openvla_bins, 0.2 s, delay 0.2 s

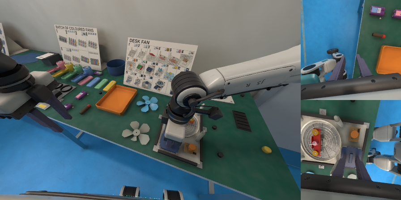R 80 157 401, 0 70 72, -33 68 -65, 32. L -309 80 353, 0 70 72, 6 -71 70, 40. Base. Head 4 46. Camera 444, 0 -69 -72

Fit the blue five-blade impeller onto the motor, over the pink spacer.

123 98 115 128 128 128 115 128 128 128 128 128 128 79 128 128 128 128 128
